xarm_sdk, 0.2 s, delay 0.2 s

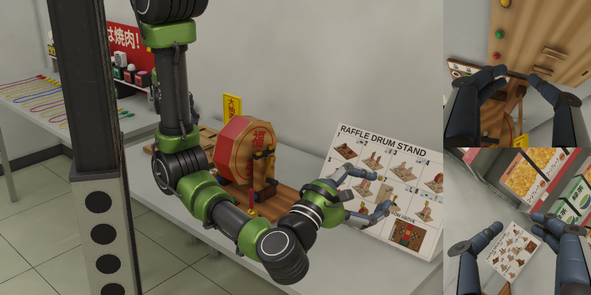R 433 -421 421, 97 25 -4, 15 -69 -71, 42, tips 0 -30 145, 12 29 147, -12 29 147. L 161 601 141, 17 -19 -97, 67 74 -3, 31, tips 0 25 145, 12 -23 147, -12 -24 147. Base. Camera 43 -1184 905, 12 90 -43, 99 -15 -3
right.set_servo_cartesian([433.1, -420.6, 420.8, -93.5, -44.7, -73.1])
right.set_gripper_position(284)
right.move_thumb(0.0, -30.5, 145.0)
right.move_index(11.5, 28.6, 146.6)
right.move_middle(-11.5, 29.0, 146.9)
left.set_servo_cartesian([160.7, 601.4, 141.2, -178.4, 14.7, 138.0])
left.set_gripper_position(210)
left.move_thumb(0.0, 24.7, 145.4)
left.move_index(11.5, -23.4, 146.5)
left.move_middle(-11.5, -23.5, 146.6)
base.move(0.0, 0.0, 0.0)

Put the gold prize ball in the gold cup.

right.set_servo_cartesian([433.0, -420.4, 420.9, -93.5, -44.6, -73.1])
right.set_gripper_position(283)
right.move_thumb(0.0, -30.4, 145.1)
right.move_index(11.5, 28.6, 146.5)
right.move_middle(-11.5, 29.5, 147.0)
left.set_servo_cartesian([92.8, 627.8, 91.2, -179.8, 2.5, 144.0])
left.set_gripper_position(208)
left.move_thumb(0.0, 24.1, 145.3)
left.move_index(11.5, -23.0, 146.5)
left.move_middle(-11.5, -23.2, 146.5)
base.move(0.0, 0.1, 0.0)
